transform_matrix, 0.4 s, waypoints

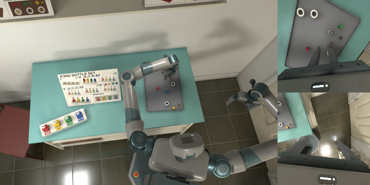R 481 -321 319, 0 0 -100, 0 -100 0, 128. L 670 158 80, -2 0 -100, 78 -63 -1, 31. Base. Camera -121 212 1659, 36 8 -93, 27 -96 2
right matrix: 1.000 0.000 -0.002 0.481 0.000 -1.000 -0.001 -0.321 -0.002 0.001 -1.000 0.319; gripper: 0.128
left matrix: 0.625 0.780 -0.017 0.670 0.781 -0.625 0.001 0.158 -0.010 -0.014 -1.000 0.080; gripper: 0.031
base: 0.000 0.000 0.000

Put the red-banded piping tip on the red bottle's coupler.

right matrix: 1.000 0.000 -0.001 0.481 0.000 -1.000 0.000 -0.321 -0.001 0.000 -1.000 0.319
left matrix: 0.627 0.779 -0.001 0.705 0.779 -0.627 -0.001 0.130 -0.002 0.000 -1.000 0.062
